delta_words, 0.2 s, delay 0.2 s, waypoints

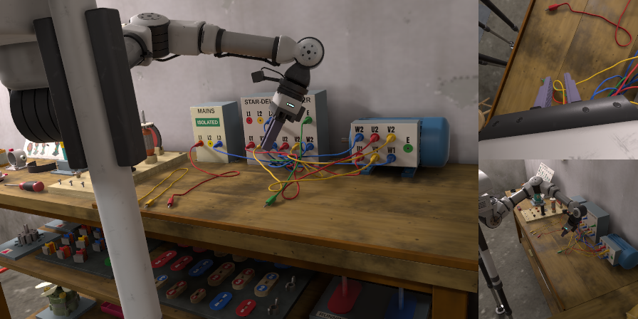R 42 213 902, -50 86 -2, -4 0 100, 24. Base. Camera 343, -3 26 96, 99 11 0

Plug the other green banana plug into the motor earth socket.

R right 9 down 73 near 53 ccw 32 B500500500
